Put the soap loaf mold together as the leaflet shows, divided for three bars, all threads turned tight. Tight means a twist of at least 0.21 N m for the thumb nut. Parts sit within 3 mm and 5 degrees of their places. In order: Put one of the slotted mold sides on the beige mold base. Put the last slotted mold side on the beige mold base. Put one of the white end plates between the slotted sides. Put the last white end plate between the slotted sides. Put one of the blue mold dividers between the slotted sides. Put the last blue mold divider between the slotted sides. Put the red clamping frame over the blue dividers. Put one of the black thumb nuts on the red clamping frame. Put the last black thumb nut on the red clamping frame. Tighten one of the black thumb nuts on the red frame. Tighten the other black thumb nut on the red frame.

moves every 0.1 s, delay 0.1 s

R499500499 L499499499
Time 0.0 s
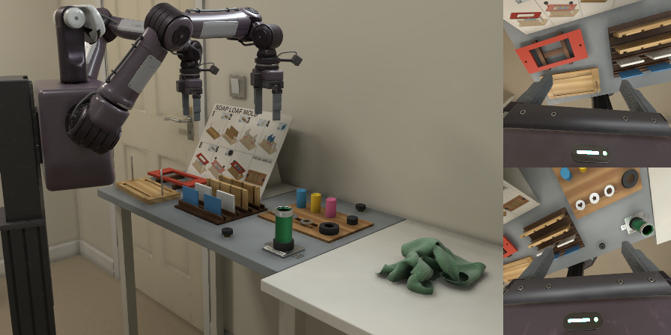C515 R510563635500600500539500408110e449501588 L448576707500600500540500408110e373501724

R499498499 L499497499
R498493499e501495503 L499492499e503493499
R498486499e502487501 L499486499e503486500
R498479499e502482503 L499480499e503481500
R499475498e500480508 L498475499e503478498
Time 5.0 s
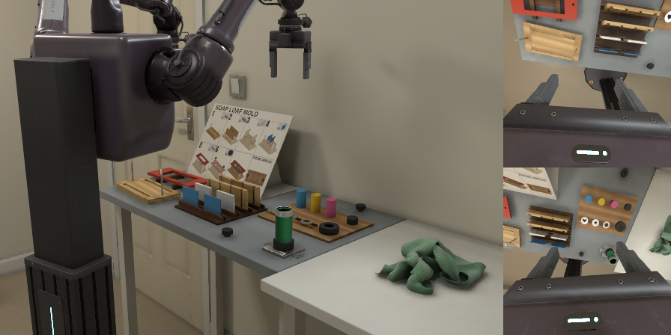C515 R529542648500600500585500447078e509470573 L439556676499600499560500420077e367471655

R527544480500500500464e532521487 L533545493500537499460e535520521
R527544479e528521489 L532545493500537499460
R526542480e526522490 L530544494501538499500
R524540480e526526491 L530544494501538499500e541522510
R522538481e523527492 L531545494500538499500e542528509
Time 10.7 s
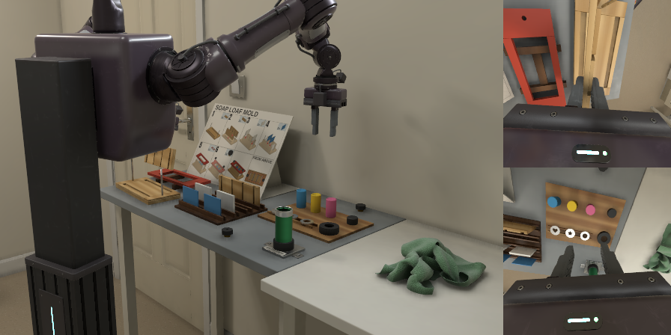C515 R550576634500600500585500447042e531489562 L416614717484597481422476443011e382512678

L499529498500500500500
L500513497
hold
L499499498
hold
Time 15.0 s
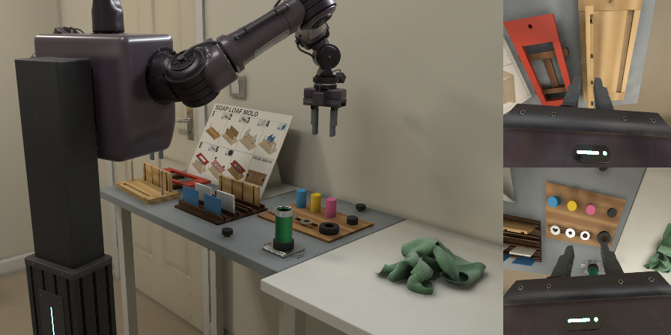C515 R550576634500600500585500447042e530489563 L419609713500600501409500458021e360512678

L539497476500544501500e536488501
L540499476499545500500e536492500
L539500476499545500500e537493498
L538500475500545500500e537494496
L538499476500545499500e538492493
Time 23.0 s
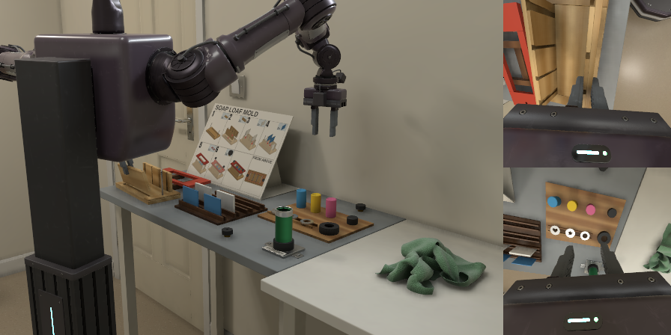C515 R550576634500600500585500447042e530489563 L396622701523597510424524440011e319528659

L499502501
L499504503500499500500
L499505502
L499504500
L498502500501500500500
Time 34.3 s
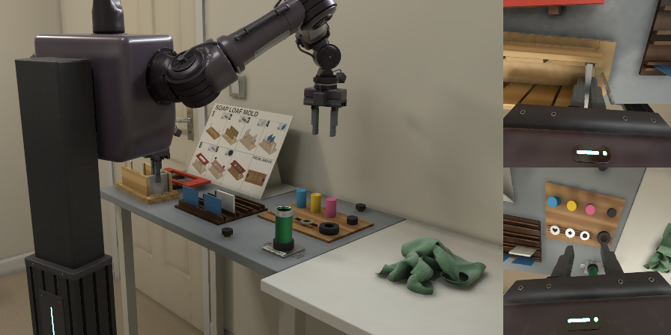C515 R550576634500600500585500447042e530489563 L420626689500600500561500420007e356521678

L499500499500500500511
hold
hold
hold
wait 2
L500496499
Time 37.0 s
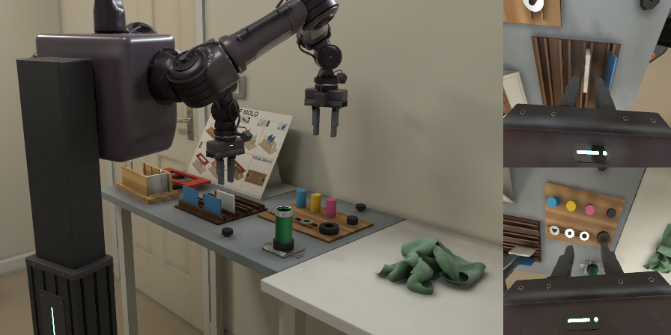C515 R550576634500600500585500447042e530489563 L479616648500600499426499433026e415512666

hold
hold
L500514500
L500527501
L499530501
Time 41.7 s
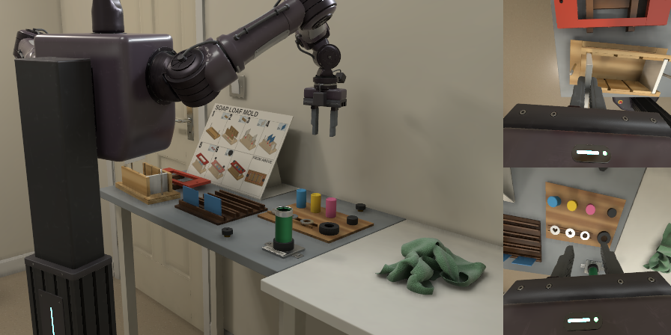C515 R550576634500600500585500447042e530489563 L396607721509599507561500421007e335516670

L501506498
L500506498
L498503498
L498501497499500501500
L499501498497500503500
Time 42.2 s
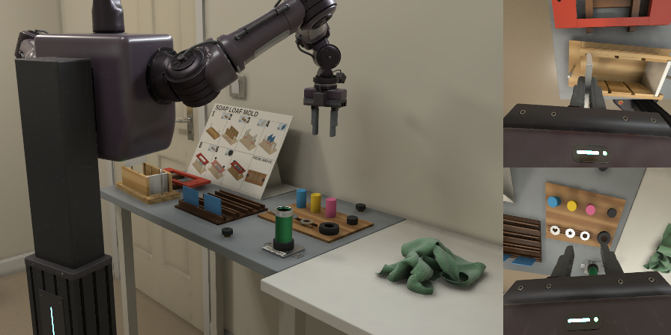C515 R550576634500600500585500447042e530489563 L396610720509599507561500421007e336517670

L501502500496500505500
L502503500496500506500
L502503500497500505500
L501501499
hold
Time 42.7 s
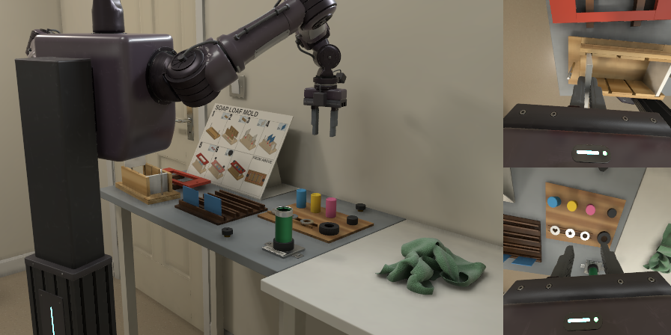C515 R550576634500600500585500447042e530489563 L397612721501600500561500421007e344516674

hold
hold
hold
hold
L501499498
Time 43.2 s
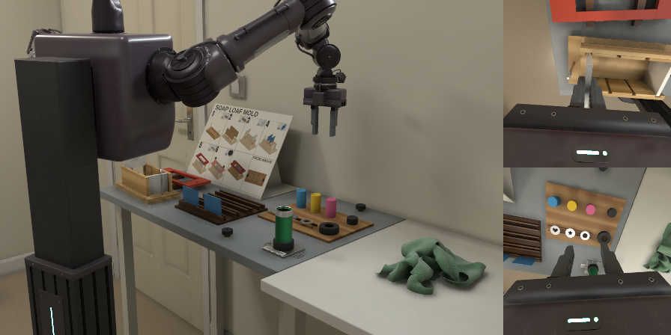C515 R550576634500600500585500447042e530489563 L396612721501600501561500421007e344516674

hold
hold
L501510498499501500500
L501521499499501501500
L501527499499500501500
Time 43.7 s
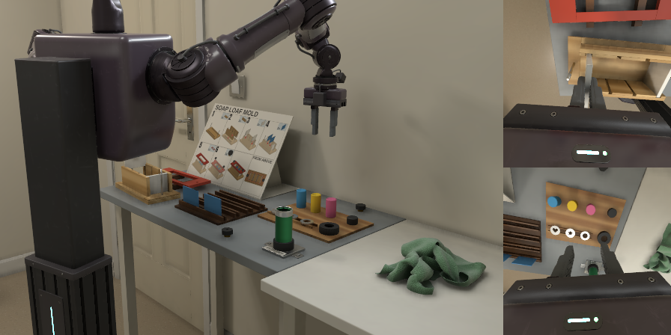C515 R550576634500600500585500447042e530489563 L397615721500600500561500421007e346518675

L501527499
L500521498
L500511498
L500504498
hold
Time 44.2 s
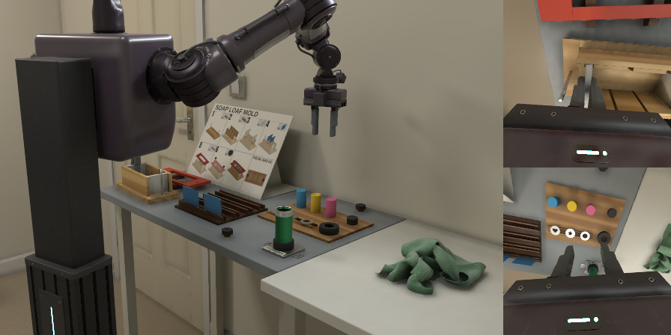C515 R550576634500600500585500447042e530489562 L397626721500600500561500421007e348522676

hold
hold
L500499498500501500511
hold
L500499498500500500500
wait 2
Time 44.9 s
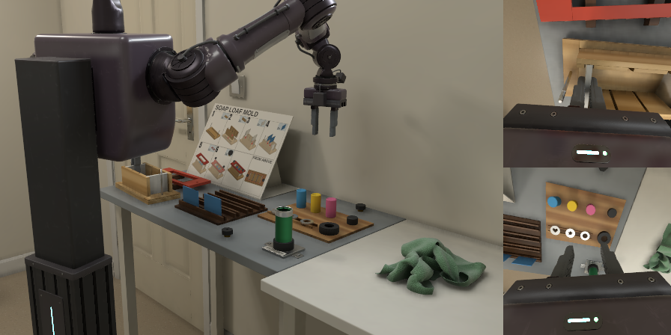C515 R550576634500600500585500447042e530489563 L397626721500600500561500421008e348522676

L500499498
L500493499
L499481499
L502467496500502500504
L507457490500506500500
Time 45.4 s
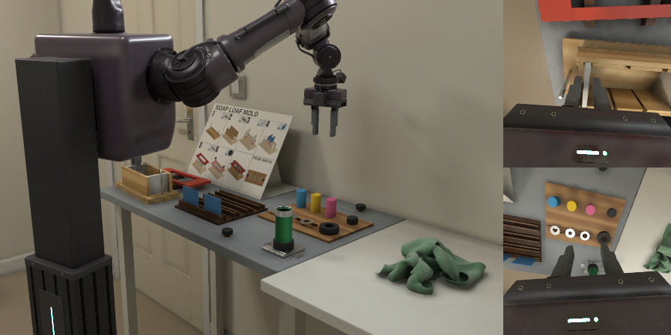C515 R550576634500600500585500447042e530489563 L397621721500600500560500420022e346519675

L516461480500513500500
L528476467500522500500
L536490458500528500500
L538496456500530500500
L538499456499530500500
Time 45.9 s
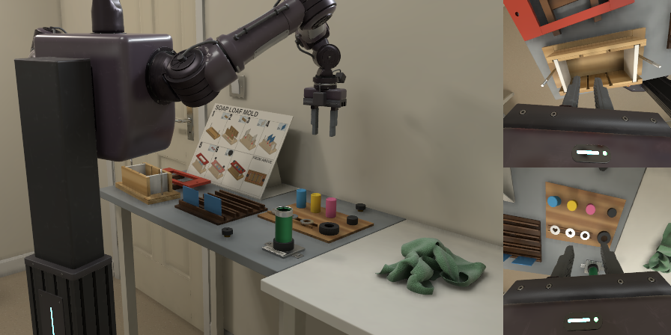C515 R550576634500600500585500447042e530489563 L411607705500600500527500404022e348514675

L538500456499530500500e530493507
L537500456500530500500e533492506
L537499456500530500500e535494505
L537499455500530499500e538494503
L537499456500530499500
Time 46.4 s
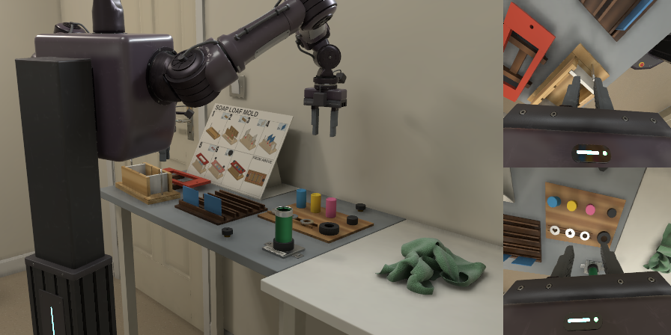C515 R550576634500600500585500447042e530489563 L432607682499600500470500405022e366510678

L536502457500530500500
L535508458499528500500
L528515467499522499500
L515522481500513499500
L505519492500506500500
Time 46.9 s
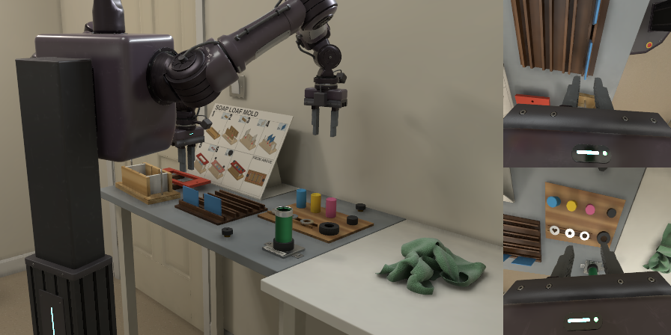C515 R550576634500600500585500447042e530489563 L451612661500600500428500431022e386513678

hold
L499501500
hold
hold
hold
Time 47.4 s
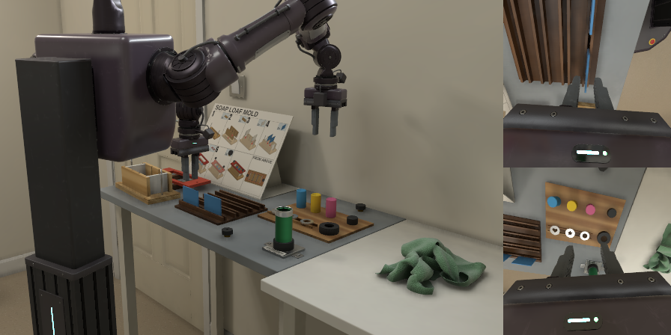C515 R550576634500600500585500447042e530489563 L452616660499600500426499433022e388514678

L498499500
L497500501
hold
hold
hold
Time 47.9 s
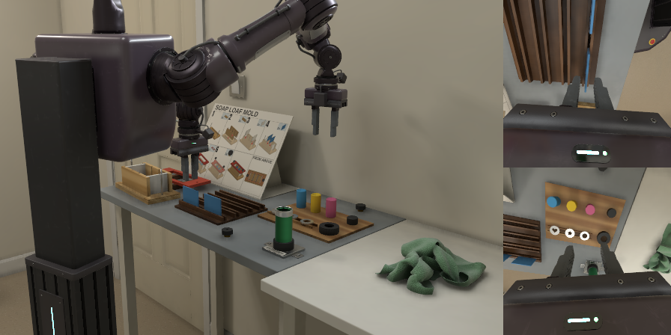C515 R550576634500600500585500447042e530489563 L451616660500600500426499433022e387514678

L499513500500500499500e504505500
L498526500
L498530500
L499526500
L499515499
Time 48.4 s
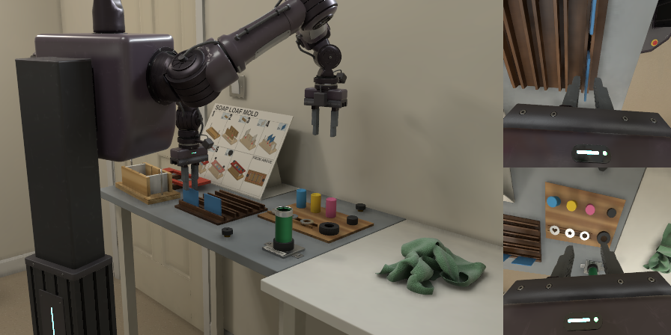C515 R550576634500600500585500447042e530489563 L451627661500600500426500433022e390520678

hold
L498499499
L498499500500500500478
hold
hold
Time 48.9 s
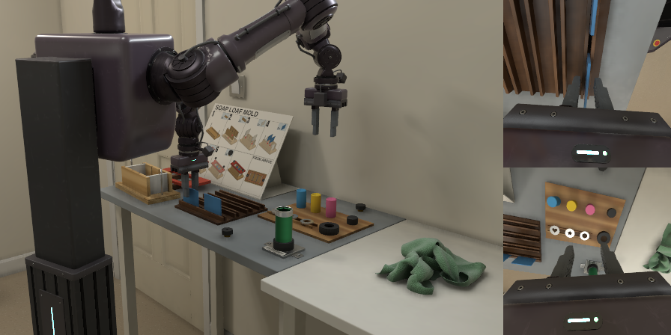C515 R550576634500600500585500447042e530489563 L451629661500600500426500433022e390521678

hold
L499499499
hold
hold
hold
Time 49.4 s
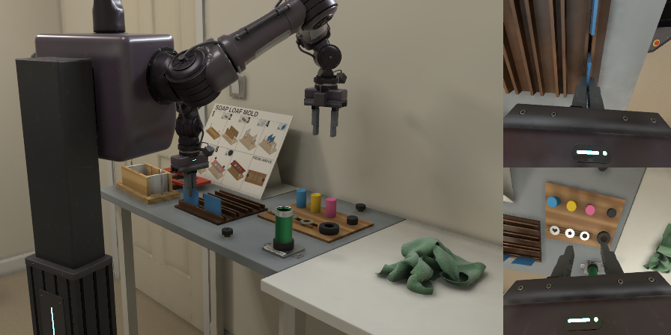C515 R550576634500600500585500447042e530489563 L451629661500600500426500433003e390521678

L499487500
L499474500
L498460499e491476499
L496451500500498500500
L490449508501491499500
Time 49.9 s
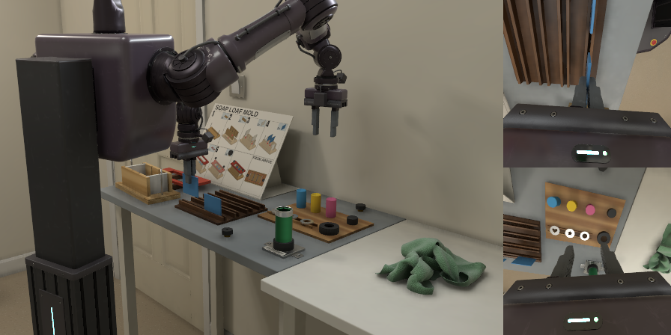C515 R550576634500600500585500447042e530489563 L451613661501600500427500432003e386512678

L482456517501482499500
L472473527500471498500
L464489534500463497500e455501501
L462498537501460496500e454506499
L462500537501459496500e456508496
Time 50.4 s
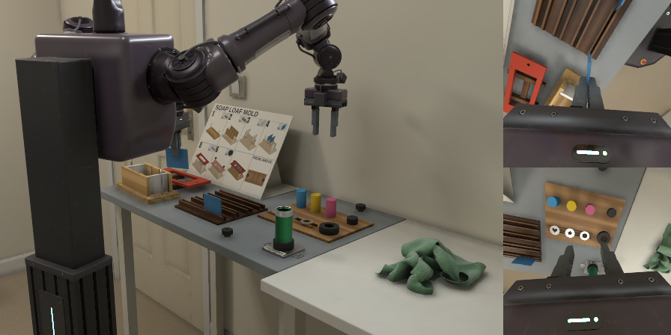C515 R550576634500600500585500447042e530489563 L436600676505600503475504403003e362509677

L461500536500460496500
L462499536499460496500
L463503536499460496500
L466507533499463496500
L475514524499474497500
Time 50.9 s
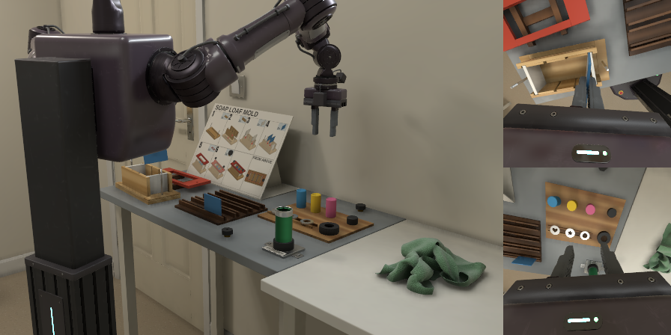C515 R550576634500600500585500447042e530489563 L415602696509599506549501413003e340516672

L486518513500485498500
L494512505
L499503500
L500499498500500500500
hold
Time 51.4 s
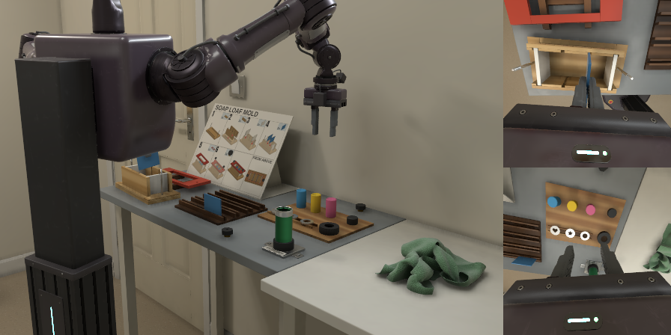C515 R550576634500600500585500447042e530489563 L412607700510599508560500420003e337519671

hold
L500502499
L501505498500499500500
L501506498
L500506498e504498502
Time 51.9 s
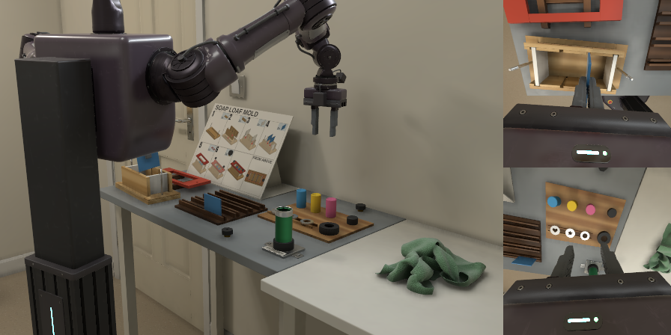C515 R550576634500600500585500447042e530489563 L412609699510599507561500421003e338519672

L499503498
L498501497499500501500
L499501498498500503500
L501502499496500505500
L502503500496500505500
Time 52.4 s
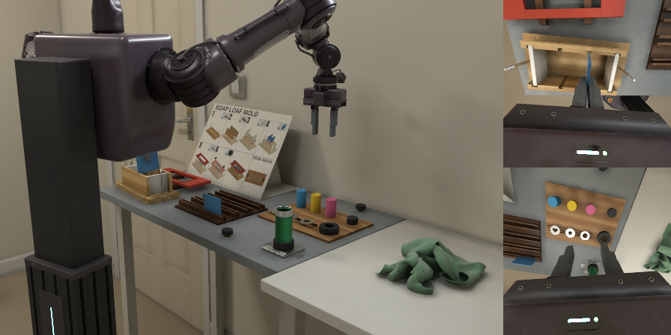C515 R550576634500600500585500447042e530489563 L412611699506600504561500421003e341518673

L502503500497500504500
L501501499498500503500
hold
hold
hold
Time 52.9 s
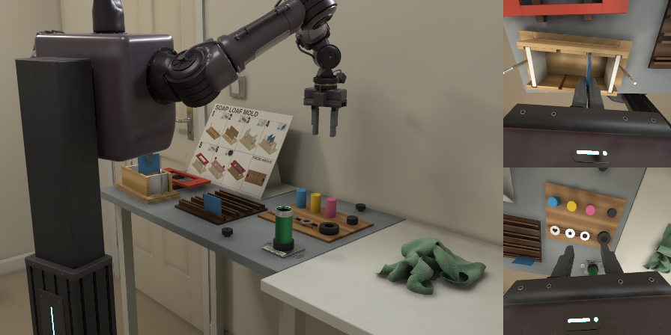C515 R550576634500600500585500447042e530489563 L412612700501600501561500421003e346518675

hold
L501511499
L501522500499500501500
L501528499
L500528499
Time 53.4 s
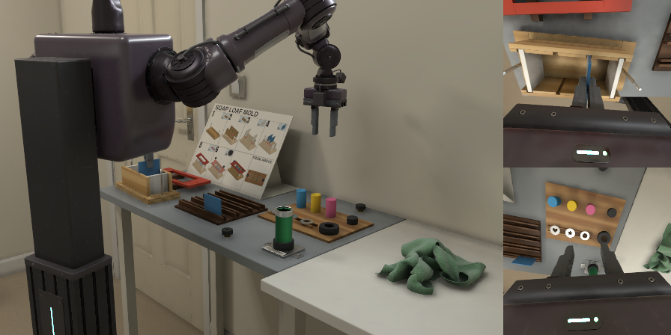C515 R550576634500600500585500447042e530489563 L413620700500600500561500421003e349521676

L499521498
L499511498
L500504499
hold
hold
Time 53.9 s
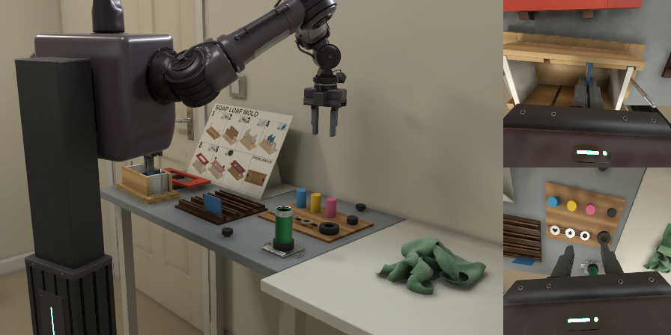C515 R550576634500600500585500447042e530489563 L413626700500600500561500421003e350523677

hold
L500500499500500500511
hold
hold
hold
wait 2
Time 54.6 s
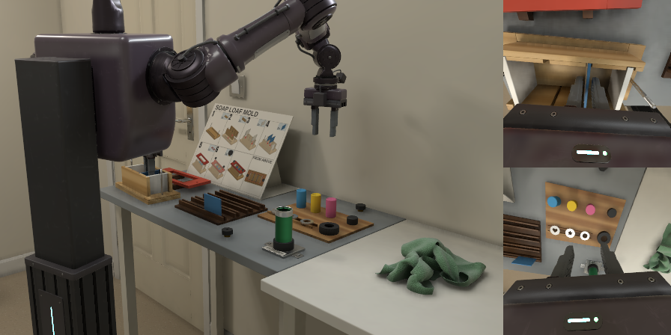C515 R550576634500600500585500447042e530489563 L413627700500600500561500421014e350524677

L499492499
L499480499e498491499
L502467495500502500508e498484498
L507457490500506500500e501481498
L518461480500514500500
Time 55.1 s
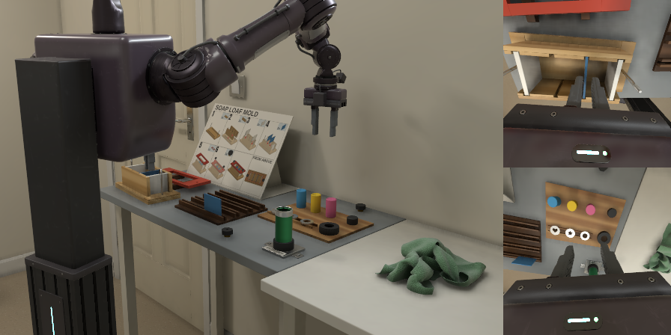C515 R550576634500600500585500447042e530489562 L414614698501600500558500418016e348518676

L530477468500523500500
L537491459500528501500
L540497457500529501500
L540499457500530500500e543493505
L539500456500531499500e545493502
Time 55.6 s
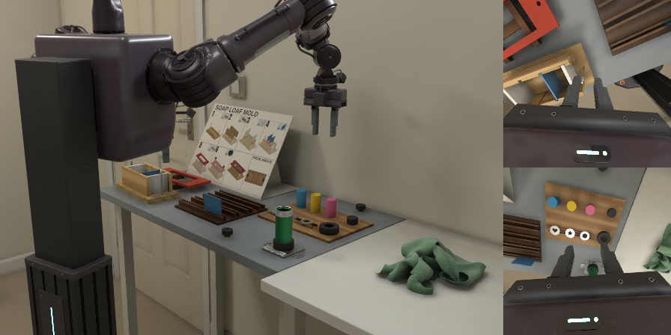C515 R550576634500600500585500447042e530489563 L434607678500600500510500401022e365513679

L539499456500530499500e548495499
L539499456499530500500e551497496
L539499458499530500500e549496493
L539499458500530500500
L538502458500529499500
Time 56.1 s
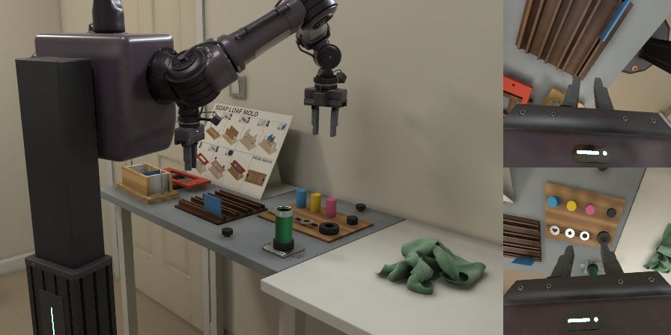C515 R550576634500600500585500447042e530489563 L457607654500600500453500411022e392510676

L536508459500528499500
L528515467500522500500
L516521481500513500500
L506519492500506499500
hold
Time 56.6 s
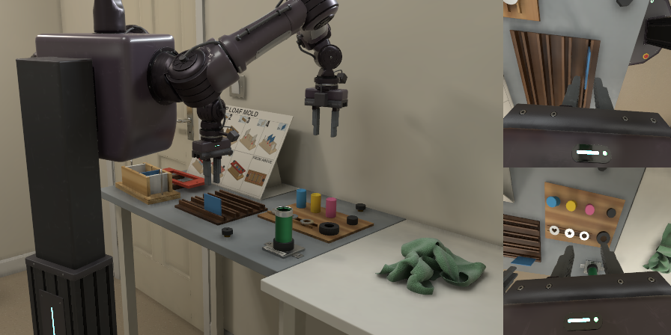C515 R551576634500600500585500447042e530489563 L471616640500600500426500433022e410515669

hold
L498499500
hold
L499507500e502501499
L497520500499500500500
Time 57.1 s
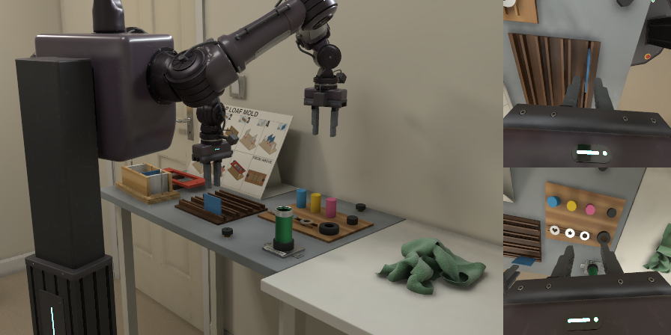C515 R550576634500600500585500447042e530489563 L470617640500600500426500433022e410515669

L497528500
L498529500
R498499500 L498521500
L498509499
hold
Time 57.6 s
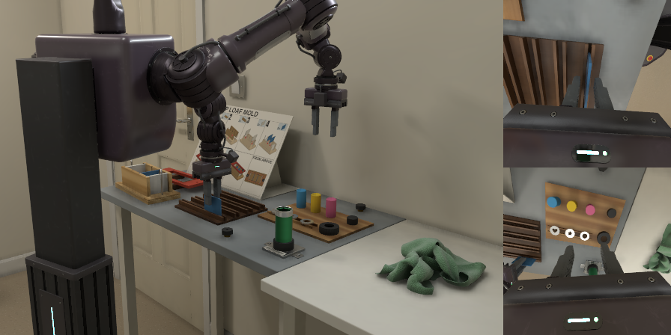C515 R550576634500600500585500447042e530489563 L470630640500600499426499433022e412523669

hold
L499499500500500500478
hold
hold
hold
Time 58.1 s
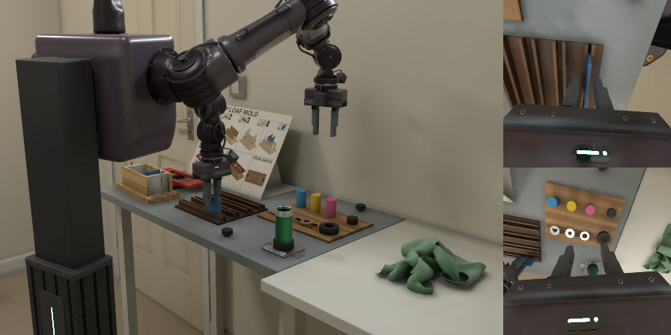C515 R550576634500600500585500447042e530489563 L470630640500600499426499433022e412523669

hold
hold
hold
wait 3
L498485500
L498469500
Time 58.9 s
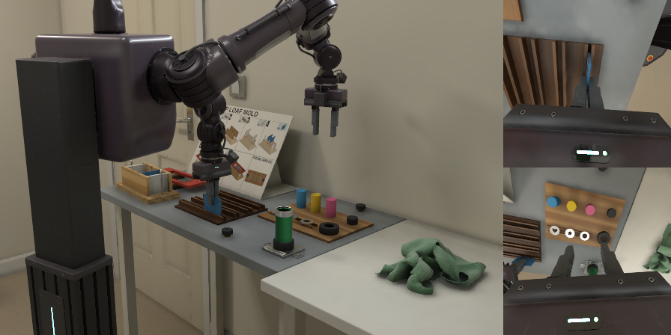C515 R550576634500600500585500447042e530489563 L470629640500600499426499433003e412521669

L498455500e493472500
L496446502501499500500
L486449513501492500500
L474460526500484499500
L464478538500478498500e452487515
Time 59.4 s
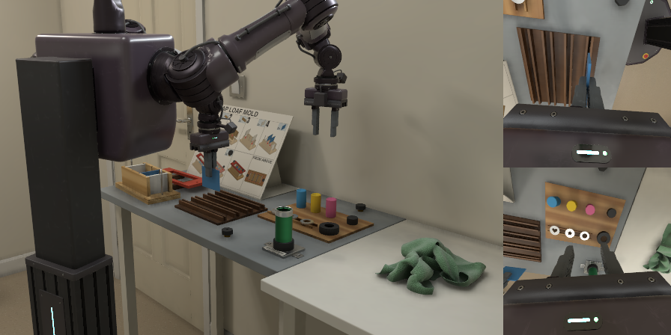C515 R550576634500600500585500447042e530489563 L466604644501600501432501427003e399507673

L458493544501474498500e451488511
L456499545501472498500e450495509
L457500545500472498500e447503508
L457500544500472498500e448506504
L457500545501472498500
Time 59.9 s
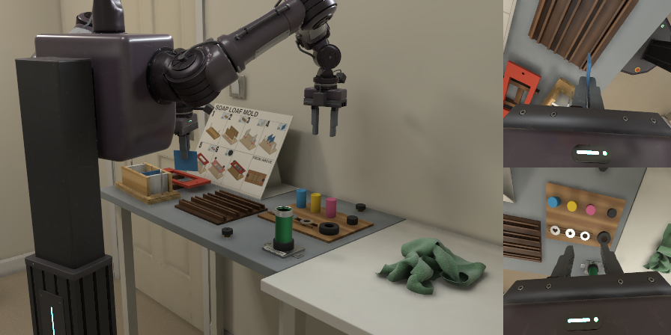C515 R550576634500600500585500447042e530489563 L443600668504600502477503403003e369505677

L457499545501472498500
L457499545500473497500
L457500545500473497500e458509491
L457500545500472497500e465509490
L458502544500473497500e470510490
